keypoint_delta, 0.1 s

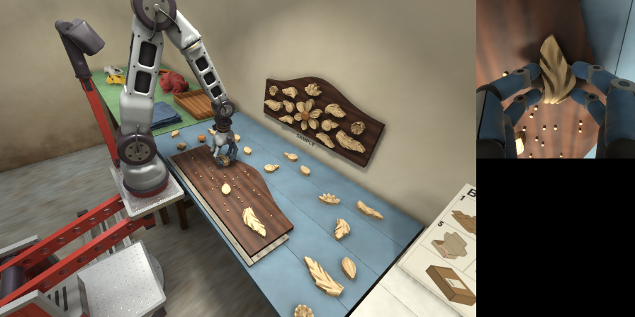R -55 616 816, -1 100 1, 83 0 56, 36, tips 18 -25 147, 18 27 147, -18 27 146, -18 -27 146. Base. Camera 669, 1 60 80, 100 -1 0

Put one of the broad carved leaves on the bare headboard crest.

R501503501512500508487500491t500510497i500486496m500486496r500513496 B500500500
